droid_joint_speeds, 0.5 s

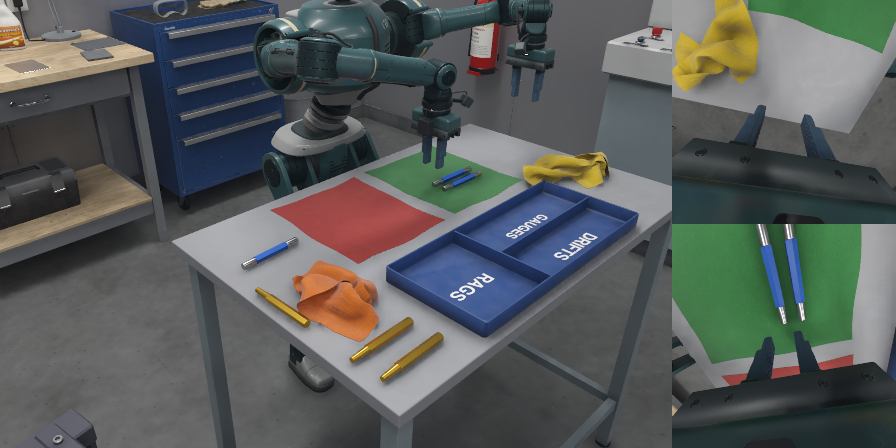R joints 105 24 -107 107 -79 75 -10, 404 -54 74, -1 1 -100, 100 -1 -1, 29. L joints 104 62 -90 110 -80 98 -41, 421 282 166, 1 -1 -100, -100 0 -1, 50. Torso joints 359. Base. Camera 1262 -1114 665, -66 57 -49, 66 75 -2

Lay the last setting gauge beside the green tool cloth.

[0.05, 0.66, -0.08, 0.31, -0.11, 0.07, -0.34, 0.74, 0.00, 0.00, 0.00, 0.00, 0.00, 0.00, 0.00, 0.54, 0.000, 0.000, 0.000, 0.000]
